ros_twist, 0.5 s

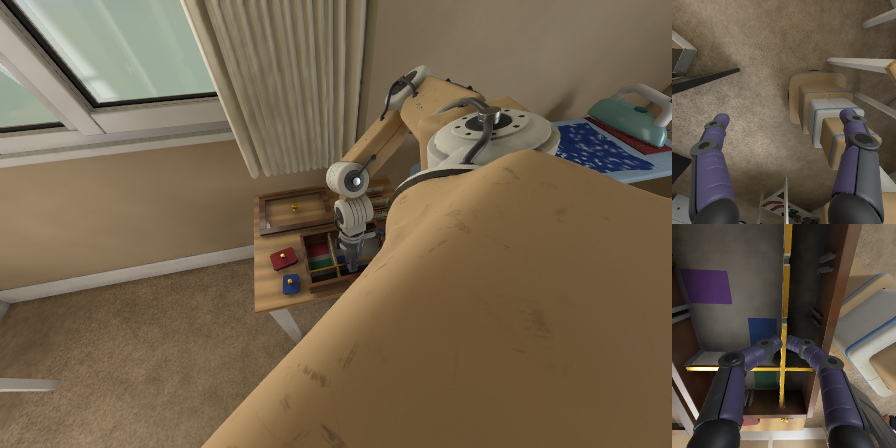R 183 -343 42, -3 2 -100, -72 70 3, 0, tips 0 -8 145, 0 7 146. L 330 290 320, 0 0 -100, 0 -100 0, 126, tips 0 75 146, 0 -74 147. Base. Head -58 54. Camera 56 -63 656, 31 -50 -81, -85 -53 0

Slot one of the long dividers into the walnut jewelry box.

right_twist: {linear: {x: 0.000, y: 0.000, z: 0.028}, angular: {x: 0.00, y: 0.00, z: 0.00}}
right_gripper: {position: 0.013}
right_thumb: {thumb_x: 0.000, thumb_y: -0.057, thumb_z: 0.022}
right_index: {index_x: 0.000, index_y: 0.078, index_z: 0.037}
left_twist: {linear: {x: 0.000, y: -0.001, z: 0.000}, angular: {x: 0.00, y: 0.00, z: 0.00}}
left_gripper: {position: 0.126}
left_thumb: {thumb_x: 0.000, thumb_y: 0.000, thumb_z: 0.000}
left_index: {index_x: 0.000, index_y: 0.000, index_z: 0.000}
cmd_vel: {linear: {x: 0.000, y: 0.000}, angular: {z: 0.000}}
head: {pan: 0.00, tilt: 0.00}
